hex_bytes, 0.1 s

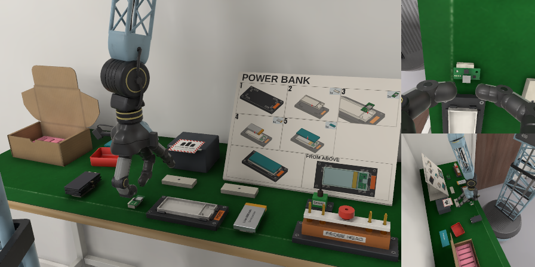R -180 492 903, -1 100 0, 38 0 93, 24, tips 0 -27 158, 30 124 157, 0 20 160, -30 124 157. Camera 540, -2 37 93, 100 5 0

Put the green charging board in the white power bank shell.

8047F7811800800800D648008008008008008008007F27FC800800800
